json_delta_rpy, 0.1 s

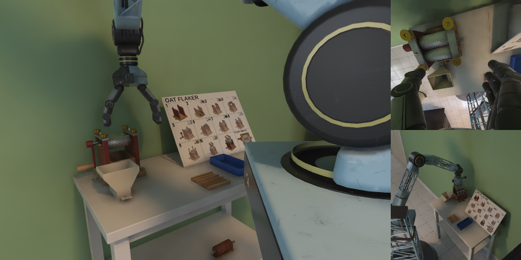R 508 -538 1014, 1 0 -100, -92 -40 -1, 141, tips 0 -84 177, 30 81 179, 0 81 178, -30 81 179. Base. Camera 216 295 1155, 9 -97 -22, -100 -9 -4

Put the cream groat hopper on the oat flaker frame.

{"arm": {"position": {"x": -3.9, "y": 11.4, "z": -0.1}, "rotation": {"roll": -0.3, "pitch": 0.6, "yaw": 6.1}, "grip": 0.82, "thumb": {"thumb_x": 0.0, "thumb_y": 1.2, "thumb_z": 0.0}, "index": {"index_x": 0.0, "index_y": -3.5, "index_z": -0.2}, "middle": {"middle_x": 0.0, "middle_y": -3.3, "middle_z": -0.1}, "ring": {"ring_x": 0.0, "ring_y": -3.6, "ring_z": 0.4}}}
